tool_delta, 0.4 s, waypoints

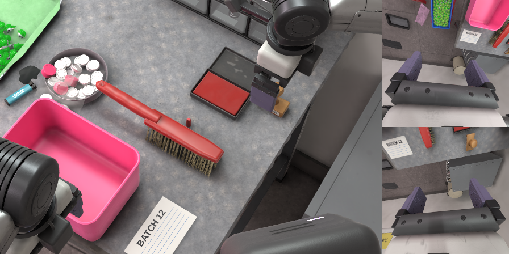R 161 816 537, 0 100 0, 53 0 85, 94. L -158 738 246, 0 100 0, 53 0 85, 94. Camera 1857, 3 88 48, 100 -3 0

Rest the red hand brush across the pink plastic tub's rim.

R518496512500500500460
